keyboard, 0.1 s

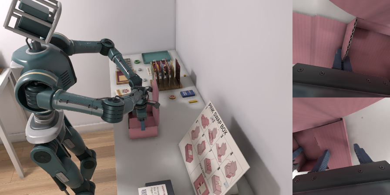R -73 938 1141, 0 100 10, 9 10 -99, 69. L -92 1012 1345, 7 100 1, 9 0 -100, 3. Base. Camera 1027, -3 56 83, 100 6 0

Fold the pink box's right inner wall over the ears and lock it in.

R> x1 L> x3
